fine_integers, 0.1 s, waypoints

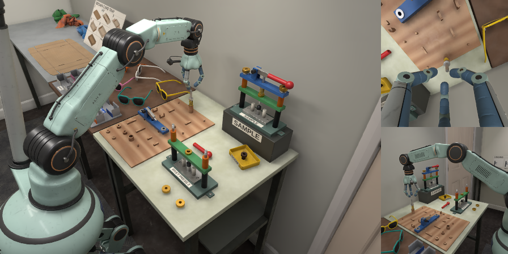R 601 141 156, -1 0 -100, 87 49 -1, 27, tips 0 -24 146, 18 10 145, -18 10 145. Base. Camera -127 -754 813, 50 61 -61, 78 -63 0
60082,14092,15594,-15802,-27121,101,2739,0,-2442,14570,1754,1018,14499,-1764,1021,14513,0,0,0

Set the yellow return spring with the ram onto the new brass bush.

60579,14549,15294,-15736,-27176,54,2109,0,-2541,14670,2154,1318,14699,-2164,1221,14713,-15,-7,0
